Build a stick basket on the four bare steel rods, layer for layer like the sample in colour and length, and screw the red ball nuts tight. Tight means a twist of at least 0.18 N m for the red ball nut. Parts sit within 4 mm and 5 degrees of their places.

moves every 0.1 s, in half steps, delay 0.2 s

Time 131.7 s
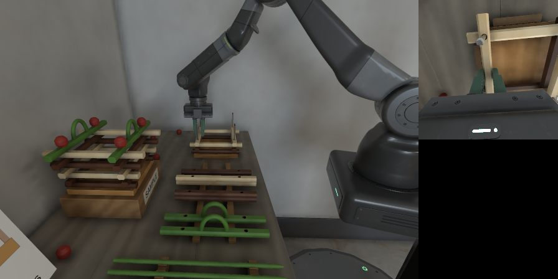C524 R490584454500600500600500495017e542463409

hold
R501490499
R501476499
R501452496500492500500
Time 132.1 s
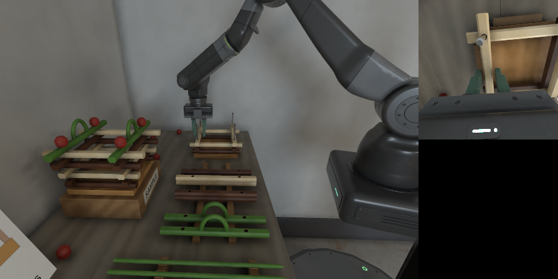C524 R490584454500600500600500495027e542463409

R504426490500476500500
R510410473500458500500
R516412448500444500500
R520428424500436500500
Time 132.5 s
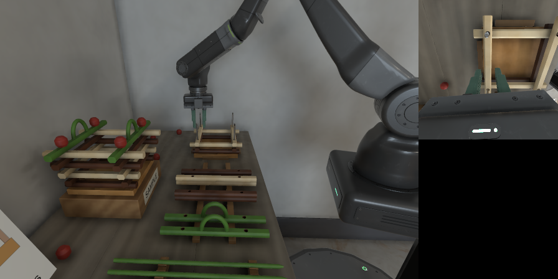C524 R491571453500600500600500508027e546457406

R525452408500434500500
R526476401500432500500
R528494400499430499500
R529508398499432499500
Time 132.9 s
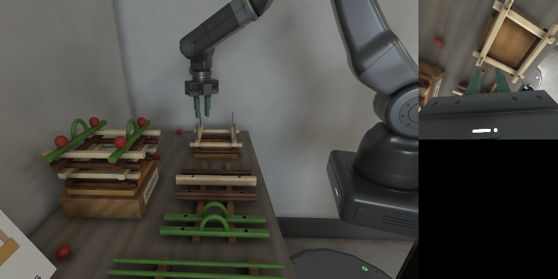C524 R495558435499600500584500555027e556445395

R529520398500432500500
R529532401500432500500
R528544403500436500500
R525554414500444500500
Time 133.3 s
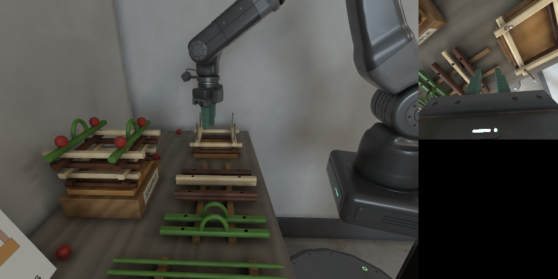C524 R501561413500600501544500590027e561439383

R522564431499456499500
R513560456499474499500
R507546482499490501500
R503526497499498501500
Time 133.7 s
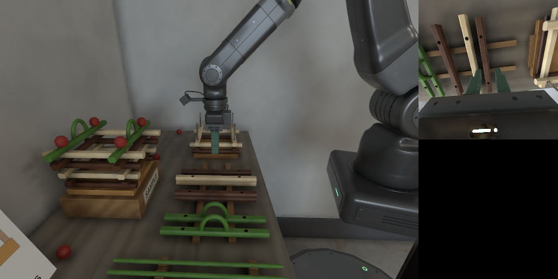C524 R506574395501600501506499600027e558440375

R503510500
hold
hold
R501498501
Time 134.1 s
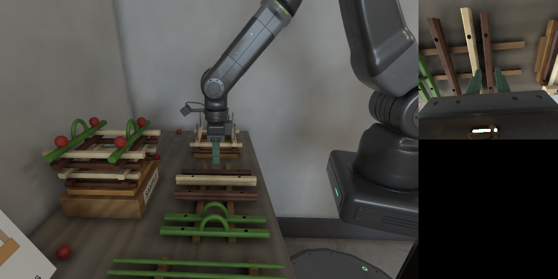C524 R506579394500600500504500600027e553443374

hold
hold
R501498501
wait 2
R503498500
hold
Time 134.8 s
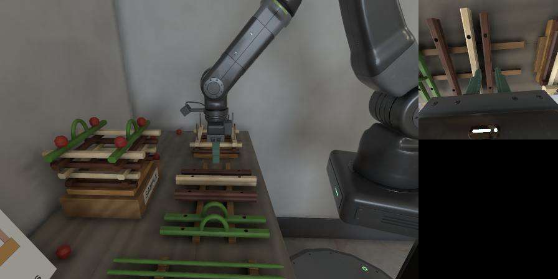C524 R506579394500600500504500600027e553443374

R503500500
R503512500
R503526500
R503542500
R501550501
R501542501
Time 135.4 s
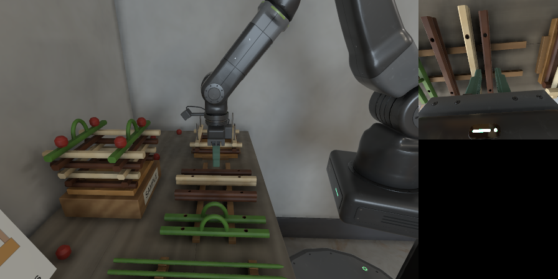C524 R506583394500600500504500600027e551445375

R501526499
R501510499
R503502500
hold
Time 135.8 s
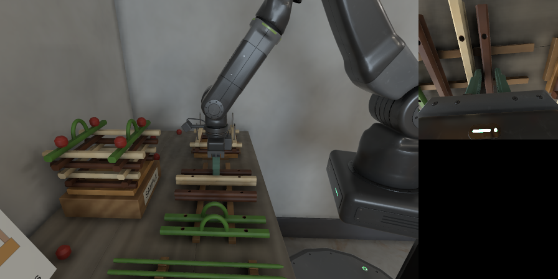C524 R506591394500600500504500600027e545450375

R501498501500500500482
R500498500
hold
hold
hold
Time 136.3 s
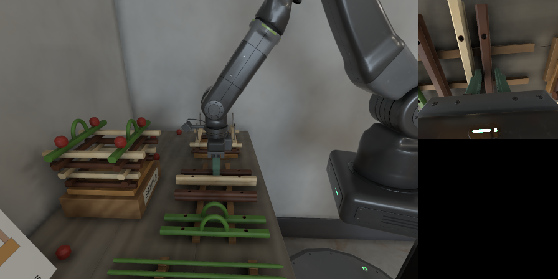C524 R506591395500600500504500600023e544450375

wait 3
R503484500
R503464503
R503436514
R503416531
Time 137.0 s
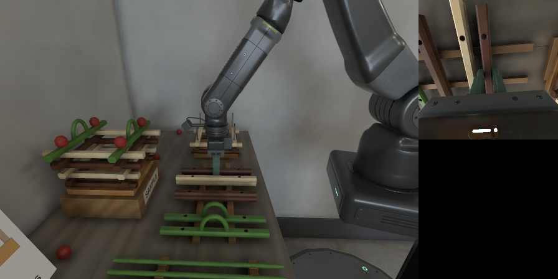C524 R506589395500600500504500600017e545450375

R502414557
R504424581
R503436598
R503444603
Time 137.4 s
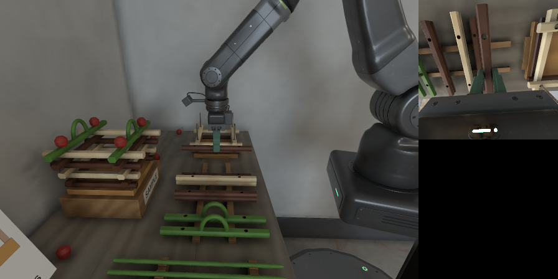C524 R507572404500600500504500600017e557441378

R505454608
R505462610
R503468612
R503474612
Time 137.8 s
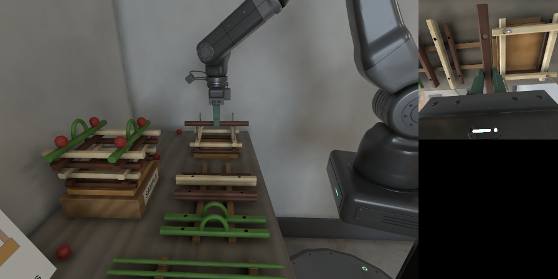C524 R507560428500600499504501600017e563439388

R505482613
R505490613
R505504608501502501500
R505516593
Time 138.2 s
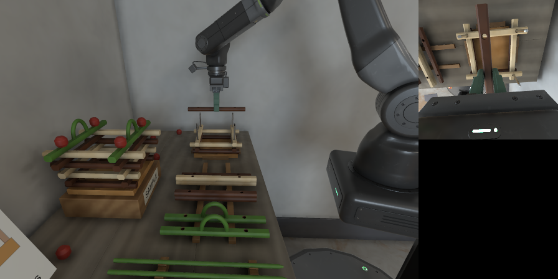C524 R508556453500600499504501600017e563442400

R504524561
R501526527
R501514507
hold
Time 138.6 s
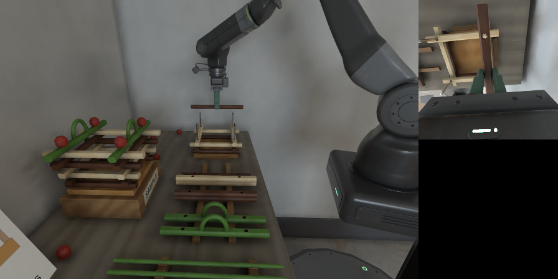C524 R509560471500600499505501600017e560449412

hold
R500498497
hold
hold
R501498496
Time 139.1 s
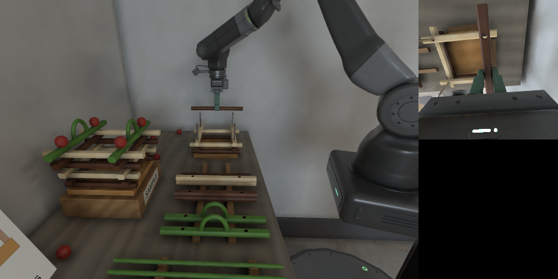C524 R509561471499600500505500600017e559450413

R500498494
hold
hold
hold
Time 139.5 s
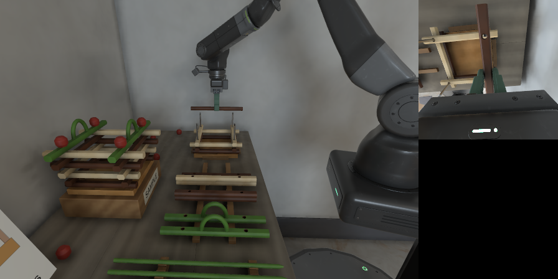C524 R509561471499600500505500600017e559450413

R501506499
R501512499
R501516499
R501520499
R500530497
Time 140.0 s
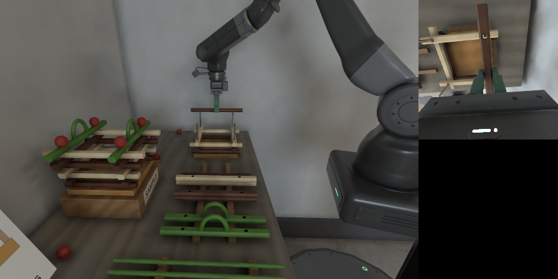C524 R509563471500600500505500600017e558451413

R500542497
R501554499
R501556499
R503544497
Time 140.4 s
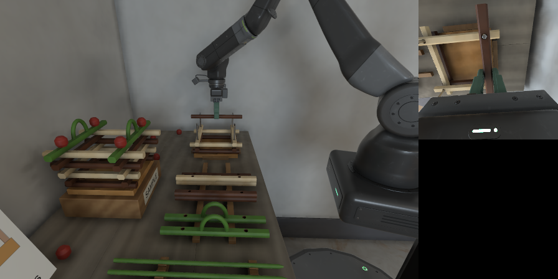C524 R508571471500600500505500600017e556454415

R503526497
hold
R500500497
hold
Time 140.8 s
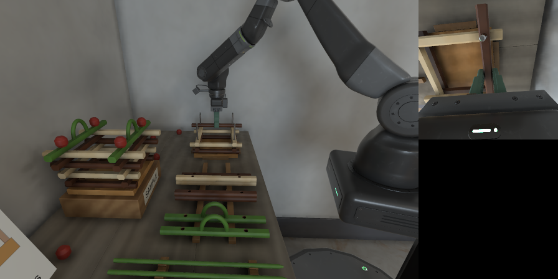C524 R509580471500600500505500600017e552458418

hold
hold
R501500499500500500514
R501500499500500500510
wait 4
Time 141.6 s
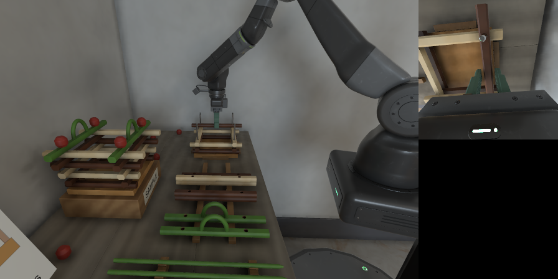C524 R509580471500600500505500600027e552458418

R501488499
R501474499
R500460489
R499448473
R499450445
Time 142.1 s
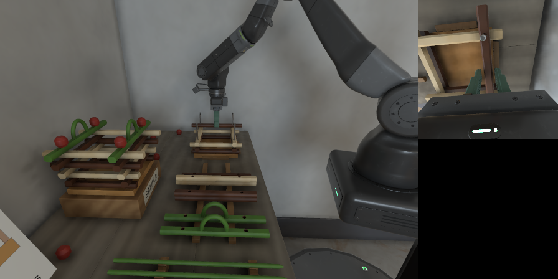C524 R509578471500600500505500600027e553457417

R499460411
R498472390
R499482383
R498494381
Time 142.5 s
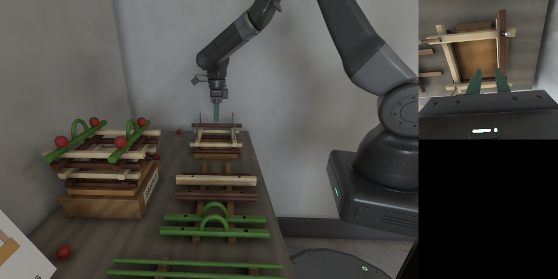C524 R508568459499600500505500600027e557449408

R498500381
R498506381
R498510381
R499518383
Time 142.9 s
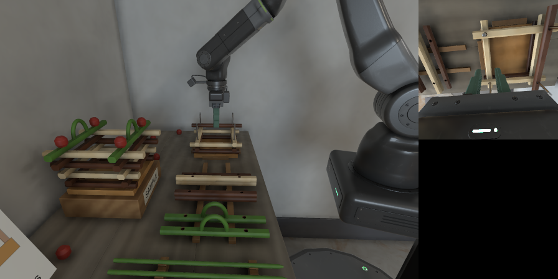C524 R507566433500600501505499600027e560442393

R499526385
R499538397
R499550417
R500550446
